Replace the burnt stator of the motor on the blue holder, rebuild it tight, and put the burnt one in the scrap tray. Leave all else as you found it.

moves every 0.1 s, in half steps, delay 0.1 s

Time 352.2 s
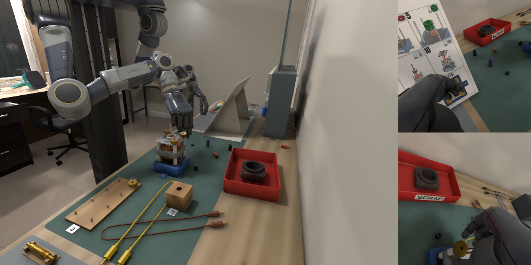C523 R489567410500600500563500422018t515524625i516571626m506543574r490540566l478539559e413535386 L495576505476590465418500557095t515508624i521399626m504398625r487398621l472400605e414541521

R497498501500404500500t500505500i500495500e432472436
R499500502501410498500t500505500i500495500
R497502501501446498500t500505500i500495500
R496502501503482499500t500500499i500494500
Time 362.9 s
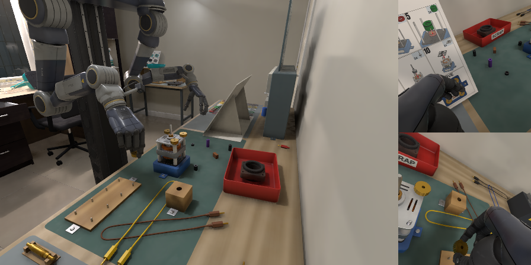C523 R457569385500600499577499436009t515529624i515562625m507544567r490540559l479540554e370549429 L495576505476591465418500557095t515508624i521399626m504398625r487398621l472400605e414541521

R537454556502462501500m500500497l500501498
R544464567500466500500
R540480564500472500500m500501498r499501499l500501498
R531492548500478500500
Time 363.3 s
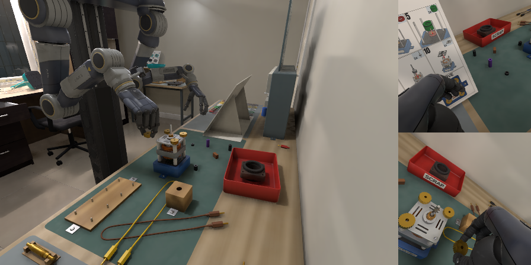C523 R464561396500600500590500457009t515529624i515562625m507544563r491541557l478541552e377550426 L495576504476591465418500557095t515508624i521399626m504398625r487398621l472400605e414541521

R515498526
R503500509r500502499
R497500501503500499500
hold
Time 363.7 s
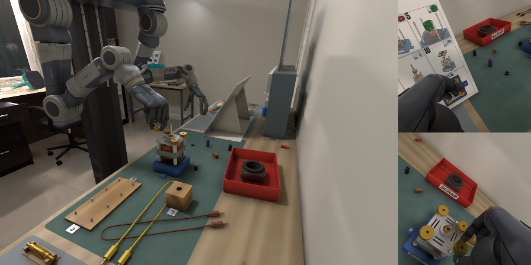C523 R468560402500600499594500466010t515529624i515562625m507545562r490542556l478542551e380550425 L495576505476590465418500557095t515508624i521399626m504398625r487398621l472400605e414541521

hold
R500516500
R501532498
R499530497
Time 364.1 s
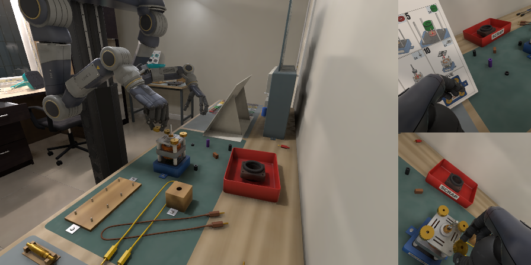C523 R468562402500600500594500466010t515529624i515562625m507545562r490543555l478542550e378550425 L495576505476590465418500557095t515508624i521399626m504398625r487398621l472400605e414541521

R498520499
R497514501
R499510502498504499500
R500506500498530499500
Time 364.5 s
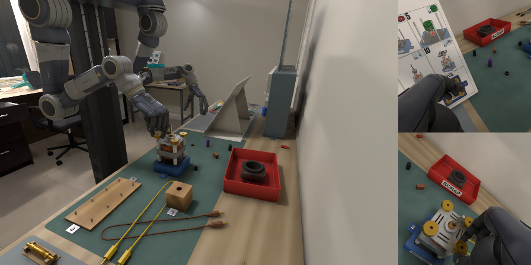C523 R468567402500600500594500466010t515529624i515562625m507545562r490543555l478542550e376550426 L495576505476591465418500557095t515508624i521399626m504398625r487398621l472400605e414541521

R498502499500558500500
R498500499500572500500
R500500500500574500500
R500500500500574500500
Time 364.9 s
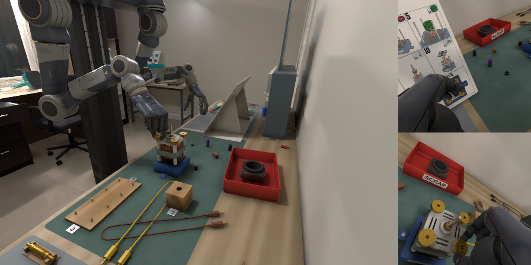C523 R468567402500600500576500435010t515529624i515562625m507545562r490543555l478542550e377550424 L495576505476591465418500557095t515508624i521399626m504398625r487398621l472400605e414541521

R497500501500570500500
R497498501500544500500
R500498500500516500500
hold
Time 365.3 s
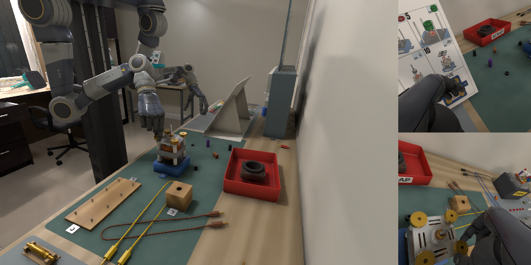C523 R468567402500600499539499408010t514529624i515562626m507545562r490543555l478542550e387551423 L495576505476591465418500557095t515508624i521399626m504398625r487398621l472400605e414541521

hold
Rt503511497i502489497
R500500500t501504499i501496499
R503498490t500499500i500501500
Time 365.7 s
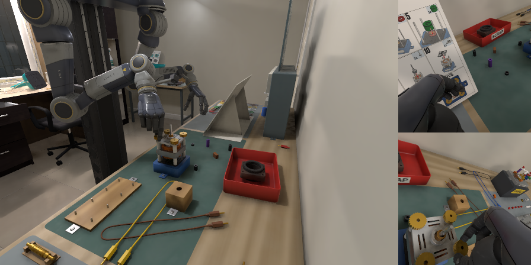C523 R468567402500600499538499407010t514529624i515562626m507545562r490543555l478542550e387551423 L495576505476591465418500557095t515508624i521399626m504398625r487398621l472400605e414541521

R508498482t500498500i500502500
R518498483t500499500i499504500
R530500485t501501499i500505500
R529500476500500500500t503499499i500510500m500499505r500498504l500498504
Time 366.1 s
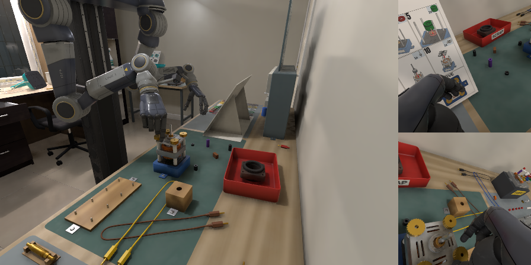C523 R471567400500600500538500407022t512518625i515565626m507545562r490543555l478542550e389550423 L494576505476590465418500557095t515508624i521399626m504398625r487398621l472400605e414541521

R518500464i500509500m500499506l500499503
R498500461m499500507r500498507l501498505
R478500465m499500506r500500504
R462500481t496503500m500500505r500500502l500500502
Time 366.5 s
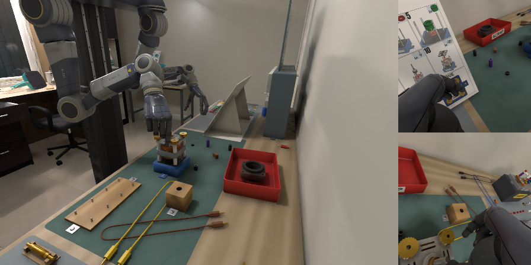C523 R475567393500600500538500407028t521516624i515574626m506544569r490541561l478540555e393550422 L495576505476590465418500557095t515508624i521399626m504398625r487398621l472400605e414541521

R456502498t492502500r500500502l500500502
R462502519t491497500m500500502
R474502534t492493501r500500502
R498502539t495489501r500500502l500500502
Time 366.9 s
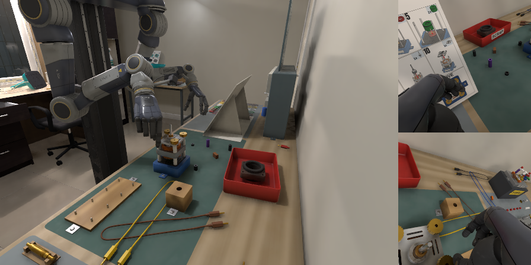C523 R467567394500600499537499407018t514527623i515575626m506544574r490541564l478539558e387551423 L495576504476591465418500557095t515508624i521399626m504398625r487398621l472400605e414541521

R518502535t499489501
R530500518t502493501r500499501
R535500501t504497501l501500501
R527500481t505500501
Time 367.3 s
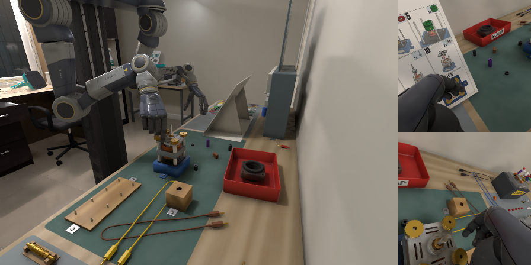C523 R471567399500600499538499407032t511512624i515575626m506544574r490540566l478539559e389550423 L495576505476590465418500557095t515508624i521399626m504398625r487398621l472400605e414541521

R514500469t504502500
R495500465t502505500
R477498467t499507499
R464500482t496508499
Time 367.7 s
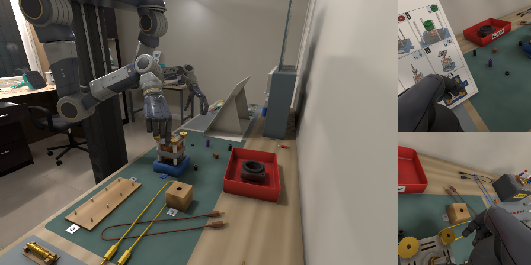C523 R474567394500600500538500407033t522511625i515575626m506544574r490540566l479539560e393550422 L495576505476590465418500557095t515508624i521399626m504398625r487398621l472400605e414541521

R455500496t490507499
R458502514
R471502533t487494501
R495502542t491489501
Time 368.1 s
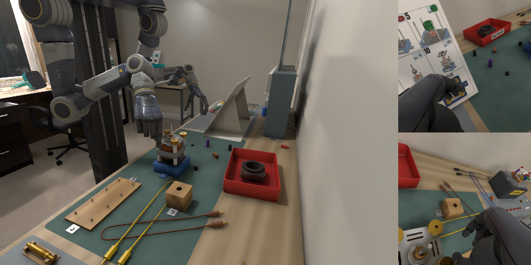C523 R468567393500600500537499407016t515528622i515575626m506544574r490540566l479539560e387550423 L495576504476591465418500557095t515508624i521399626m504398625r487398621l472400605e414541521

R515502538t496488502
R531500521t500492501
R535500501t503495501
R527500481t506500500
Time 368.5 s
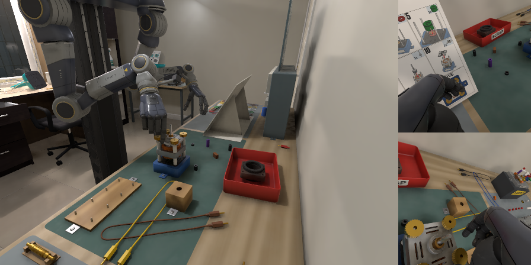C523 R471567399500600499538499407031t508513624i515575626m506544574r490540566l479539560e389550422 L495576505476590465418500557095t515508624i521399626m504398625r487398621l472400605e414541521

R515500467t506503500
R495498463t505507500
R478500465t501510500
R464500480t497511499
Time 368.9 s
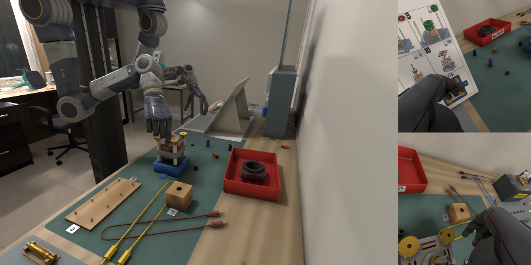C523 R474567393501600500538500408033t524511625i515575626m506544574r490540566l479539560e392550422 L495576505476590465418500557095t515508624i521399626m504398625r487398621l472400605e414541521

R456502494t491510499
R456502511t489505499
R467502529t486496501
R492502539t488490501
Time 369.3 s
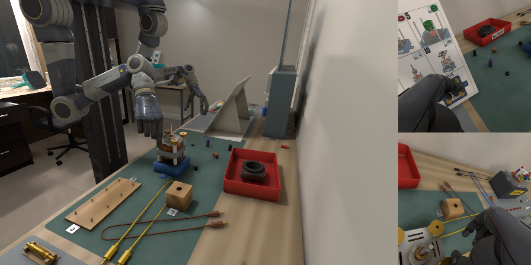C523 R468567393501600499537499407012t519532622i515575626m506544574r490540566l479539560e387550423 L495576504476591465418500557095t515508624i521399626m504398625r487398621l472400605e414541521

R512502540t492485502
R532502525t497485502
R538500506t504488502
R532500485t509495501
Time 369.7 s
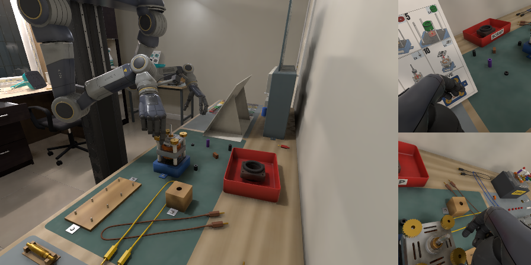C523 R471568399500600500538500407030t503514623i515575626m506544574r490540566l479539560e389550422 L494576505476591465418500557095t515508624i521399626m504398625r487398621l472400605e414541521

R519500468t510501501
R497500463t509506501
R478500465t505511500
R463500478t499513500
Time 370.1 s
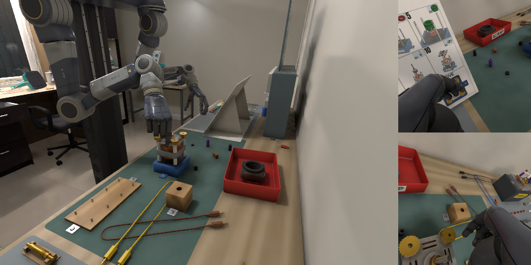C523 R474568394500600500538500408037t520507625i515575626m506544574r490540566l479539560e393550422 L495576505476590465418500557095t515508624i521399626m504398625r487398621l472400605e414541521

R458500495t493512499
R458500512t491511500
R465502522t485508500
R481502527t481503501
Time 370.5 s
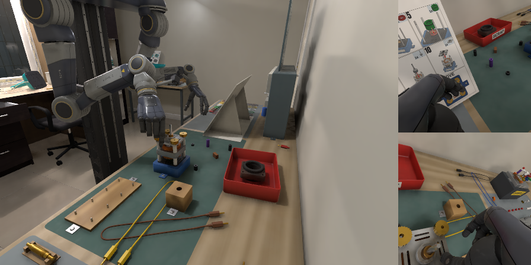C523 R470567395501600500537499407021t534523623i515575626m506544574r490540566l479539560e388551423 L495576505476590465418500557095t515508624i521399626m504398625r487398621l472400605e414541521

R498502527t478496501
R514502515t477492501
R521504499t477490500
R519504481t478493498
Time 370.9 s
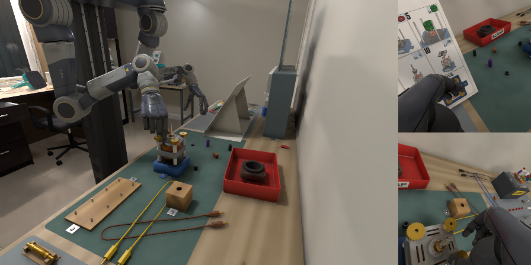C523 R472567399501600499537499407022t519522624i515575626m506544574r490540566l479539560e390550422 L495576505476590465418500557095t515508624i521399626m504398625r487398621l472400605e414541521

R513502473t482496498
R507500490
R500500513t490506498
R477500524t494508499
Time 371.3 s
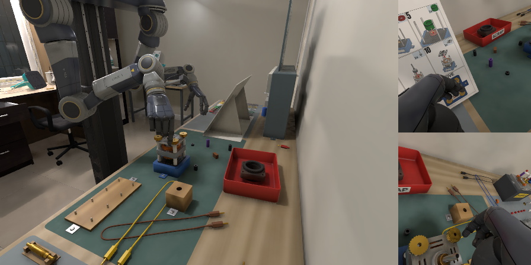C523 R477567398500600500537500407032t506512623i515575626m506544574r490540566l479539560e395550422 L495576505476590465418500557095t515508624i521399626m504398625r487398621l472400605e414541521

R456500526t498506500
R453500516t500503500
R467498506t503502501
R485498501t510501501
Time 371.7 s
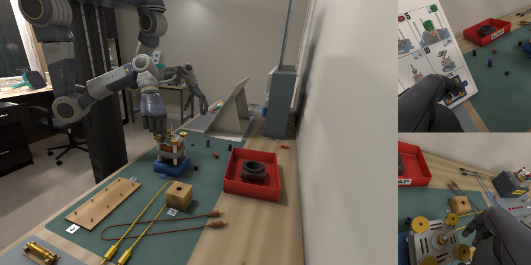C523 R469567402500600499538499407025t504519623i515575626m506544574r490540566l479539560e389550422 L495576505476590465418500557095t515508624i521399626m504398625r487398621l472400605e414541521

Rt510500501
R497500501
hold
R498498499
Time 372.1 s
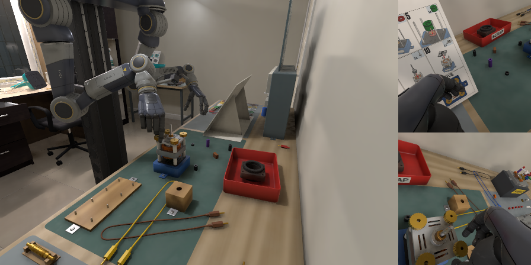C523 R468567402500600500538500407025t514519624i515575626m506544574r490540566l479539560e387551422 L495576504476590465418500557095t515508624i521399626m504398625r487398621l472400605e414541521

R501500490
R506500481
R519500485
R531500489
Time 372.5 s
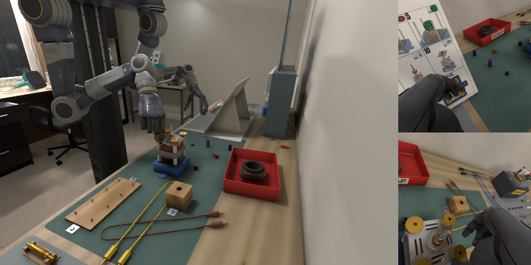C523 R470568400500600500538500407028t514516624i515575626m506544574r490540566l479539560e389550422 L495576505476591465418500557095t515508624i521399626m504398625r487398621l472400605e414541521

R528500480
R517500468t502506500
R495500463t500507500
R477498467
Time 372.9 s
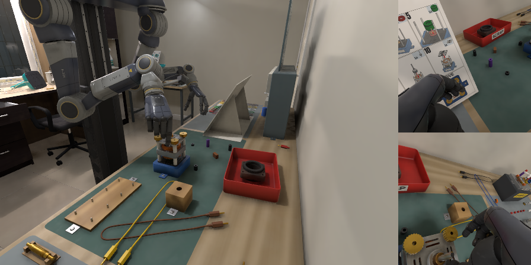C523 R475568395500600500538500407026t517518625i515575626m506544574r490540566l479539560e393550422 L495576505476590465418500557095t515508624i521399626m504398625r487398621l472400605e414541521

R464500482t496504499
R458500499t493501499
R467500519
R479500533t496495501
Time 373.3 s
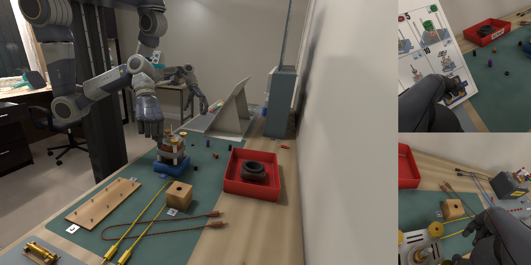C523 R468568392500600500538500407019t515525624i515575626m506544574r490540566l479539560e388550423 L495576504476591465418500557095t515508624i521399626m504398625r487398621l472400605e414541521

R500500538t499494501
R518500535t501492501
R532500519t504494501
R537500502t506497501
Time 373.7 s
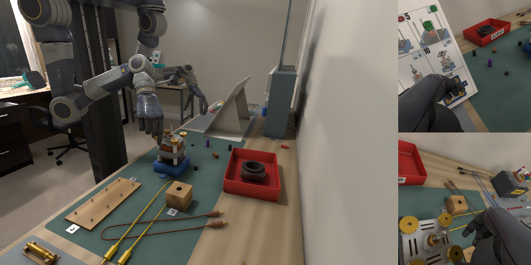C523 R469568399500600500538500407027t509517624i515575626m506544574r490540566l479539560e387551423 L494576504476591465418500557095t515508624i521399626m504398625r487398621l472400605e414541521

R531498483t508501501
R519498466t507505500
R499500464t503507499
R479500468t500508499
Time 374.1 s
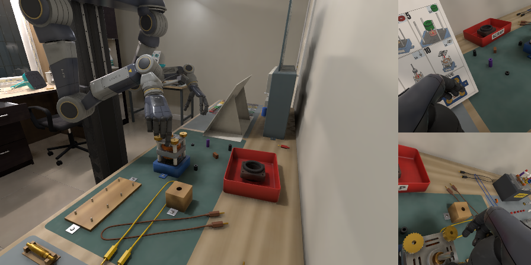C523 R475568394500600500538500408028t520516625i515575626m506544574r490540566l479539560e393550422 L495576505476590465418500557095t515508624i521399626m504398625r487398621l472400605e414541521

R466500483t497505499
R459500497t493503500
R465500518t492499500
R477502532t493495501
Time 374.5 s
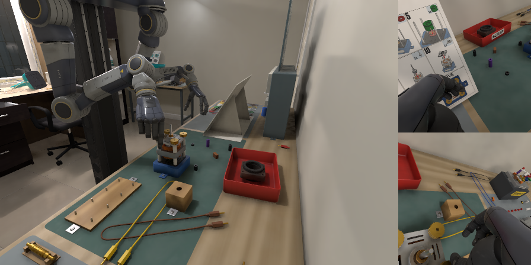C523 R469568392500600500537499407017t519527623i515575626m506544574r490540566l479539560e388550423 L495576504476590465418500557095t515508624i521399626m504398625r487398621l472400605e414541521

R498500539t495491501
R517500537t499488502
R532500523t502488502
R537500510t507493501
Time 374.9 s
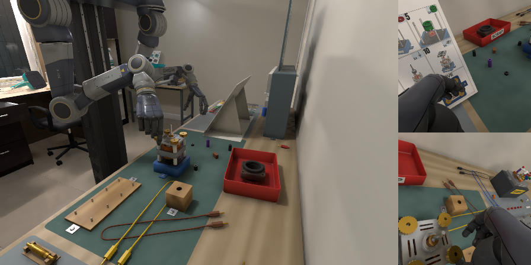C523 R469568399500600500538500407026t507518624i515575626m506544574r490540566l479539560e387551423 L494576504476591465418500557095t515508624i521399626m504398625r487398621l472400605e414541521

R515498511t509499501
R490498518t507503500
R476498515t502504500
R475496507t500504500
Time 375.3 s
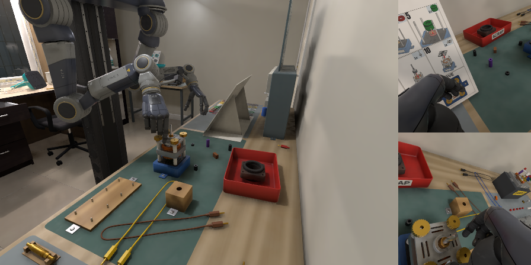C523 R471568402500600500538500407029t516515625i515575626m506544574r490540566l479539560e390550422 L495576505476590465418500557095t515508624i521399626m504398625r487398621l472400605e414541521

Rt499504500
R494498500
hold
hold
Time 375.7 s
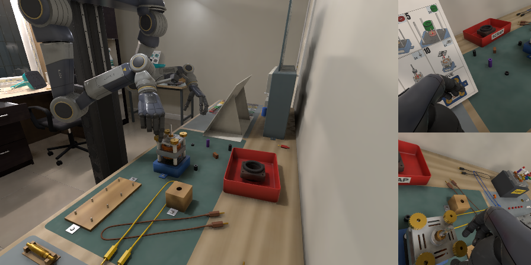C523 R468567402500600500538500407025t515519625i515575626m506544574r490540566l479539560e387551422 L495576505476590465418500557095t515508624i521399626m504398625r487398621l472400605e414541521

hold
hold
R497500501
R496500501
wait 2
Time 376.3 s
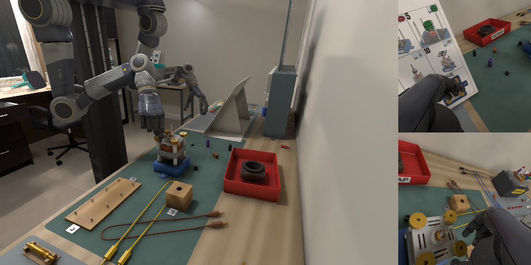C523 R468567402500600500538500407025t515519625i515575626m506544574r490540566l479539560e387551422 L495576505476590465418500557095t515508624i521399626m504398625r487398621l472400605e414541521

hold
R501502490
R508502482
R520502483
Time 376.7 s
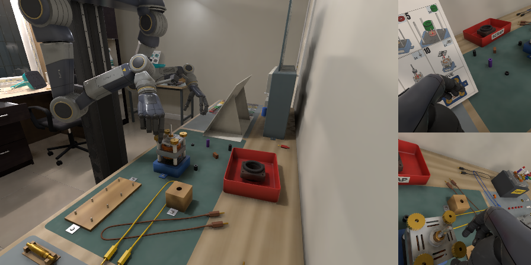C523 R468568400500600500538500407025t515519625i515575626m506544574r490540566l479539560e387551422 L495576505476590465418500557095t515508624i521399626m504398625r487398621l472400605e414541521

R529500488
R528500480
R517500468t502506499
R498500461t500508499
